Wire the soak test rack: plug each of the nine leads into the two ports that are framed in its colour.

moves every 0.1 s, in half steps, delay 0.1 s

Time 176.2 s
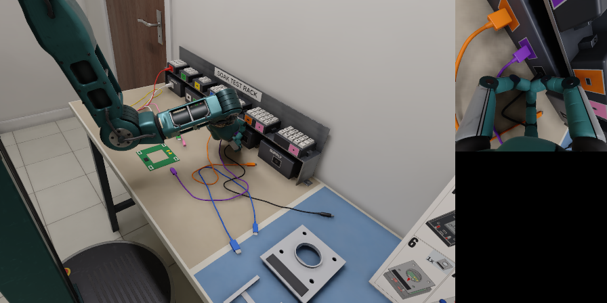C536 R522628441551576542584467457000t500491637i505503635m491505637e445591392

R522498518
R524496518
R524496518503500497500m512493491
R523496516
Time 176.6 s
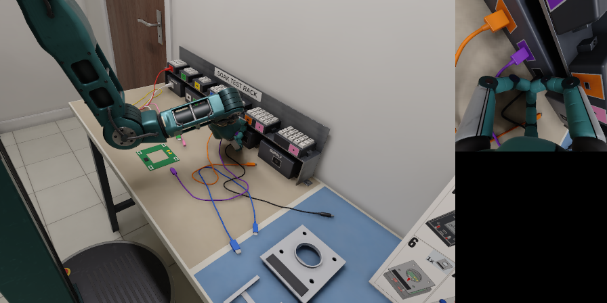C536 R522628442550576541584468457001t500490637i505503634m491505637e447590393

R516498510
R507500504
R503500500
R497500497
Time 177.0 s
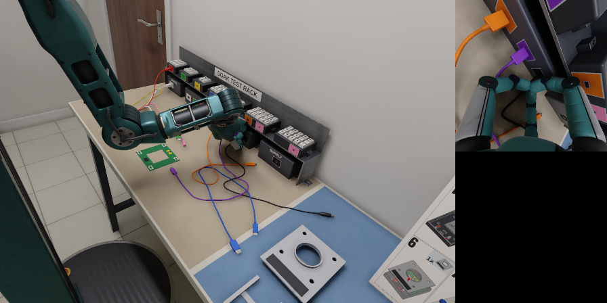C536 R522628442551575542584467457001t500490637i505503634m491505637e446590393

R497500497
Rt500509495i493496495m510494492
Rt500507495i495497496m509495493
hold
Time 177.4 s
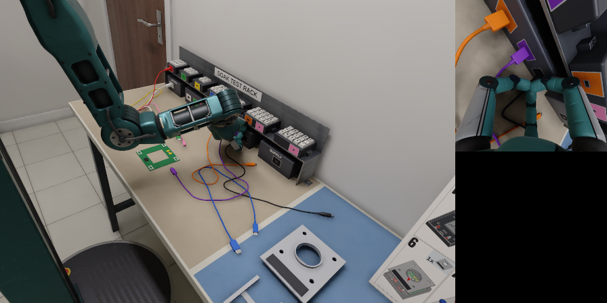C536 R522628442551575542584467457000t500491637i505503635m491505637e445591392

Rt500507495i495497496m509495493
R497500497t500504497i498499498m505497495
R496500496t500497498i504502500m499501497
R493500493t500493499i508505501m495503499
R488500489t500493500i508505502m494504500
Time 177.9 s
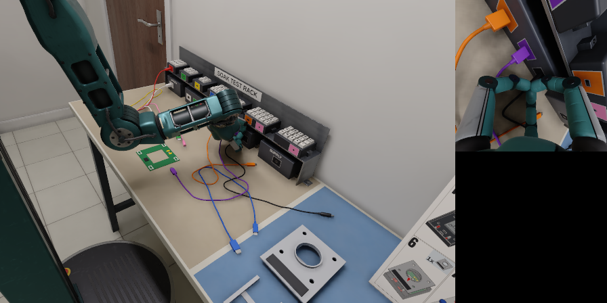C536 R522628441551575542584467457003t500489636i507504635m491505636e445591392

R486496489
R480490486
R468476475
R461468468
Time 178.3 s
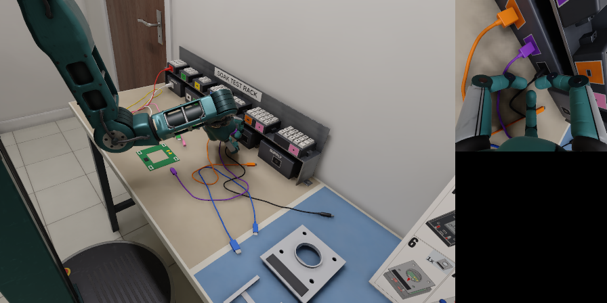C536 R518626438551575542584467457017t500483636i514508637m485509636e442592391

R471476478
hold
hold
hold
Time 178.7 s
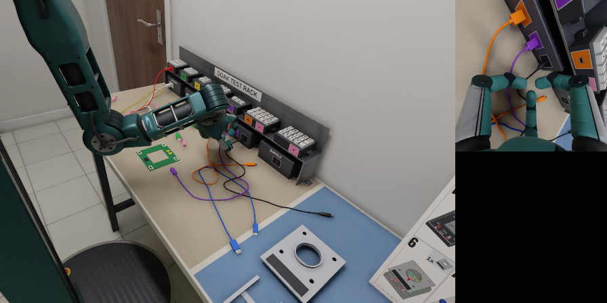C536 R513622434551575542584467457017t500483637i514508637m485509637e437593389

hold
R517496480500508500500
R535492458499516501500
R551492441499524504500
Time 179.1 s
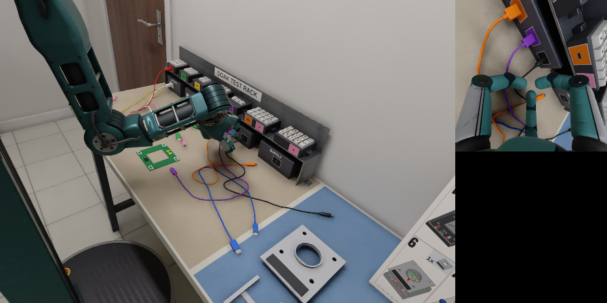C536 R516622432553575540582467454017t500483637i514508637m485509637e437592389

R561496431499528504500
R566498425500530503500
R566500422500530503500
R565500424497530503500
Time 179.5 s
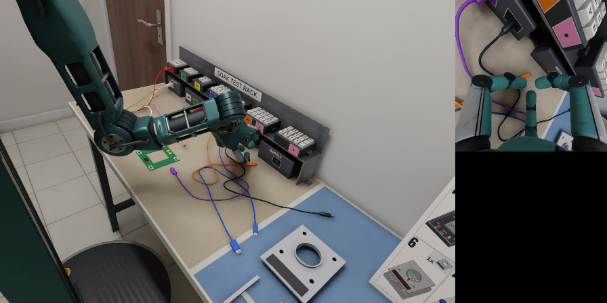C536 R529621416557577529572469438017t500483637i514508637m485509637e444591387

R564500425497532503500
R566500425497532503500
R566500425499530504500
R565500424499530504500
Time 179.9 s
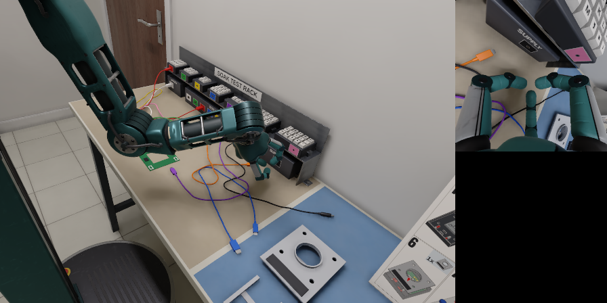C536 R543621399560579514557470423017t500483637i514508637m485509637e454588384

R565500424499530504500
R565498424497530503500
R565500427497530503500
R554514438499526501500
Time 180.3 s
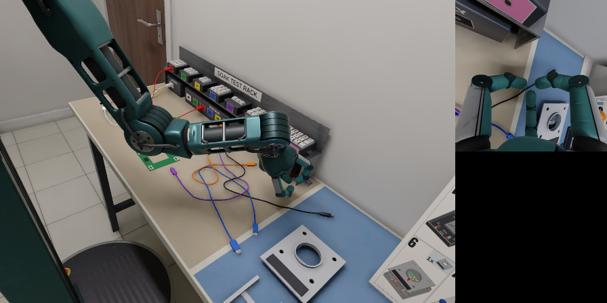C536 R558622382559581500539471413017t500483637i514508637m485509637e465582379

R541526451499520501500
R529530467499514501500
R518526478500508500500
R507514490500504500500
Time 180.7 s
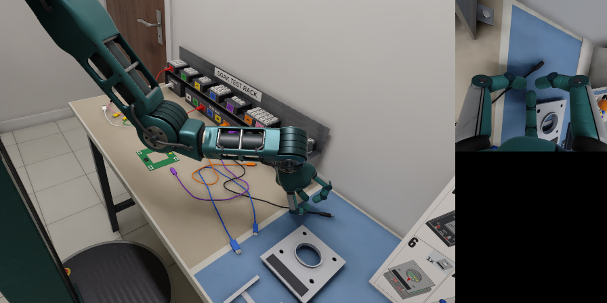C536 R566627372557582491527471408017t500483637i514508637m485509637e473577375

R501504499
hold
hold
R510504501t500502500i498499500m502499500
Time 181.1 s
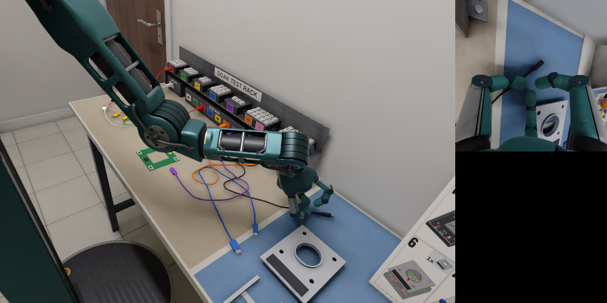C536 R567628371557582491526471408017t500483637i514508637m485509637e474576375

R521508501t500503499i497498498m503498498
R535510501500502500500t500502500i499499500m502499500
R542514502t500502499i497498499m503498499
R534516502499502499500t500500501i500500501m500500501
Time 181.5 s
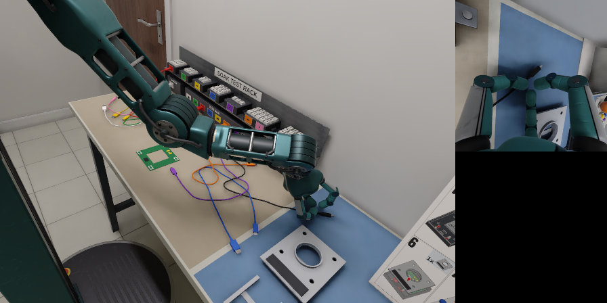C536 R572630371557582490525471408012t500486636i512507636m487507636e478573374

R518518501
R507518501
R501514501
hold
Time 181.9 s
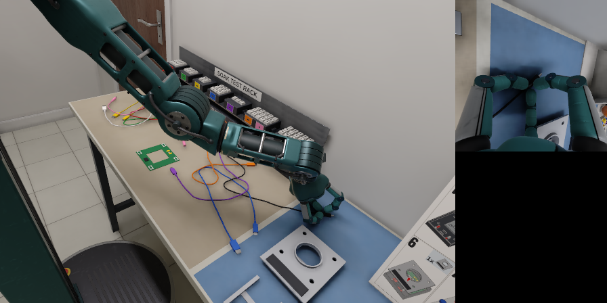C536 R576634372557581489525471408012t500486637i512507636m488507636e484567374

R499502499
hold
R500502500
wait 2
Rt500503500i498499500m502499501
R500504500t500505499i496497500m504498500
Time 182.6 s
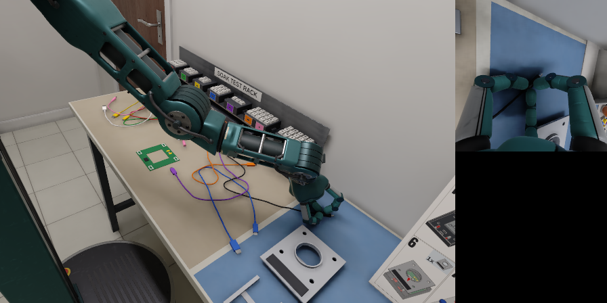C536 R576634372557581489525470408011t500486637i512507637m488507636e485567374

Rt500505499
Rt500505500i495497500m504497500
Rt500501498i498499498m502499498
Rt500504496i495497496m506496495
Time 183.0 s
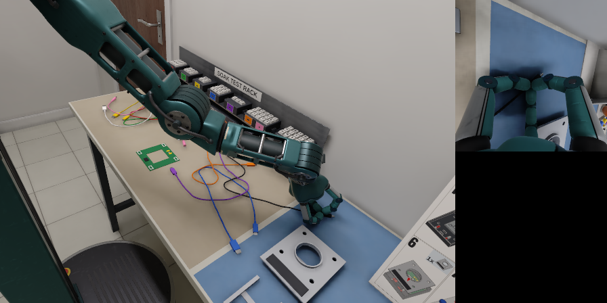C536 R576634371557581489525470408005t500490638i509505637m490506637e485567374

Rt500507493i492495493m510494491
Rt500508494
Rt500508495i493496495m510494492
hold
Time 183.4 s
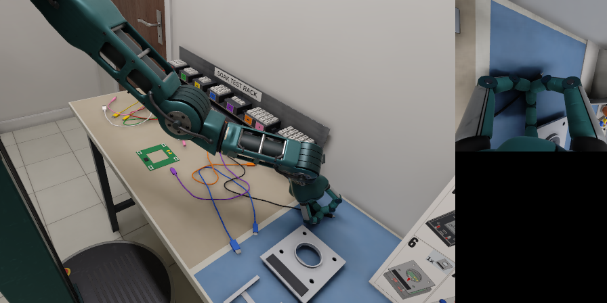C536 R576634371557581489525470408001t500490636i505503634m491505636e485567374

R500494503
R500486503
R500478500t500507495i494497496m509495493
R500476500t500506496i495497497m507496494
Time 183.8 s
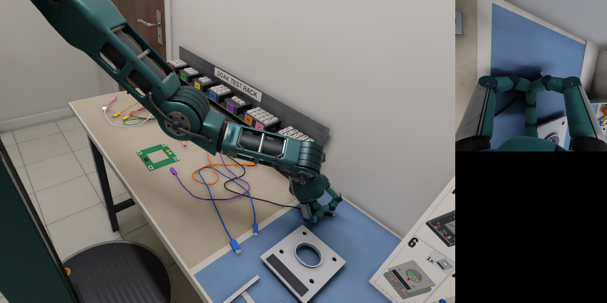C536 R576633372557581489525470408001t500490636i505503634m491505636e484567374

R500480500
R500484500m507496495
hold
hold
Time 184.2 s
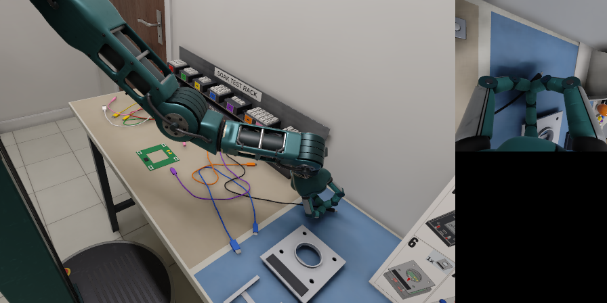C536 R576629372557581489525471408001t500490636i505503634m491505636e483568374

hold
R476492502501490501500
R449482504502478504500
R427478510500468506500m508495494
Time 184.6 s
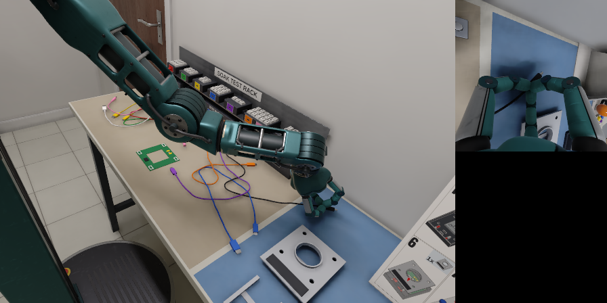C536 R574628372557581491528471408001t500490636i505503634m491505636e482570374

R414476520499462504500t500507495i494496495m509495493
R412482537499460499500t500508495i493496495m510494492
R418490554500462492500i492496494
R424496565498462487500t500508494m511494492
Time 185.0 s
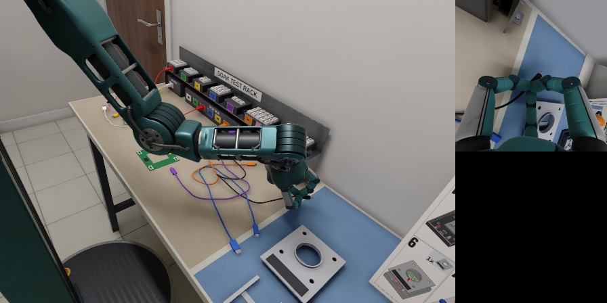C536 R557623377556582506551471419001t500491636i505503634m491505636e470579375

R431502569500460486500
R446510579504456487500
R464518584507454490500
R480522578508458494500
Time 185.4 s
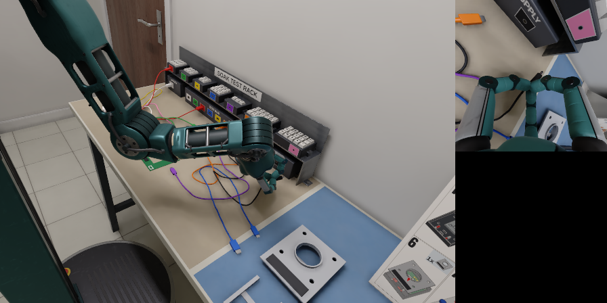C536 R542623393560576524569465437001t500491637i505503634m491505637e457587380

R493522565508466497500t500506496i495497497m508495494
R508516547506478497500
R518510531
R513504515500498500500
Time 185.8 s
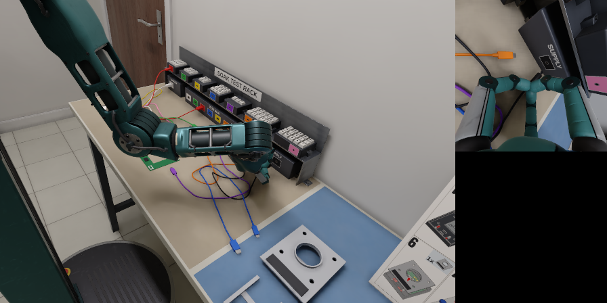C536 R540628407554572542582465455001t500491637i505503635m491505637e458586382

hold
hold
hold
R501498501501504501500
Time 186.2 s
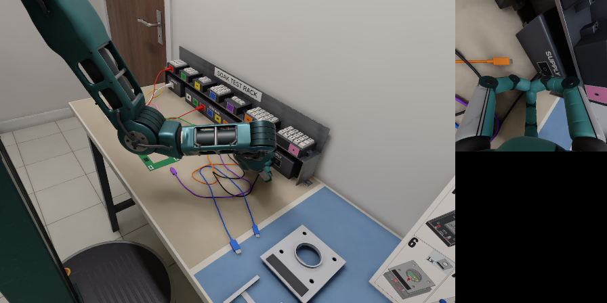C536 R542628410554572543582465456001t500491637i505503635m491505637e460585383

R504498504500506503500
R506498506
R506500506
R506500506
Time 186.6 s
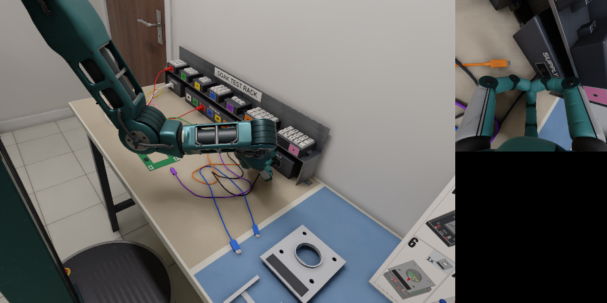C536 R543628410554573542582466453001t500491637i505503635m491505637e460585383

R506500506
hold
hold
R503498500
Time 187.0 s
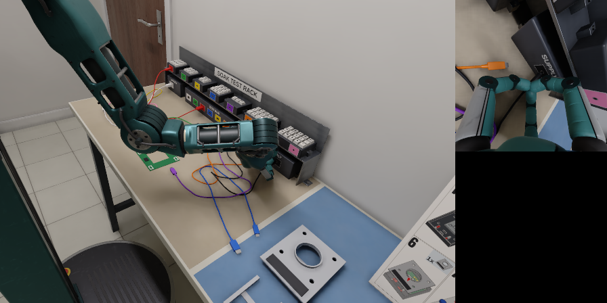C536 R544628411554573542582466453001t500491637i505503635m491505637e461585384

hold
hold
R506500506
R512498511
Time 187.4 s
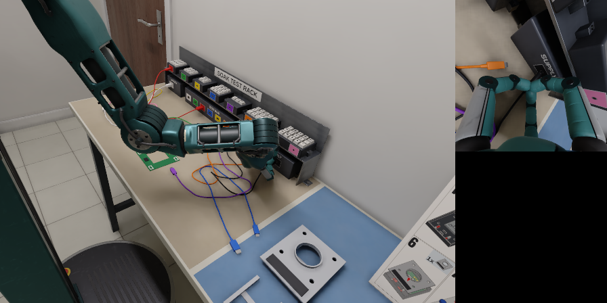C536 R544628411554573542582466453001t500490637i505503635m491505637e461585383

R516498512t500507495i494496495m509495493
R517498514t500508494i493496494m510494492
R523498516t500509494i492495494m511494491
R526498519
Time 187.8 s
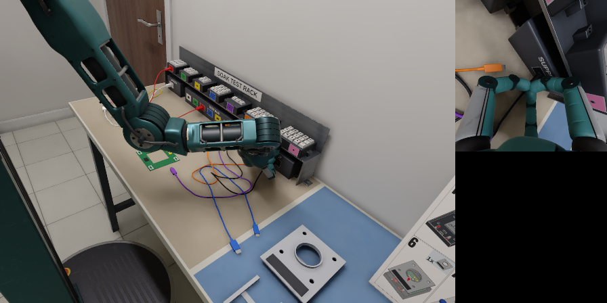C536 R545628412554573541582466453001t500490636i505503634m491505637e463584384

R522498515
R520496514
R511498508
R504500501
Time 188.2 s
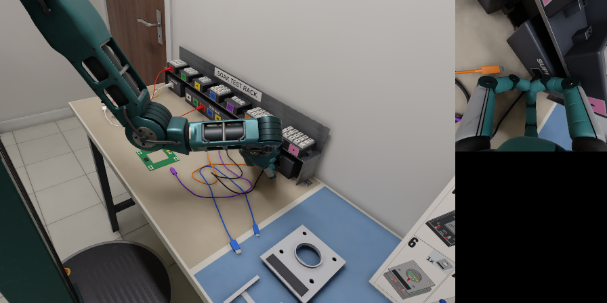C536 R546628413553574541582467453001t500490636i505503634m491505637e464583384

R499500499
R494500494
hold
R494500497t500506496i495497496m508495494
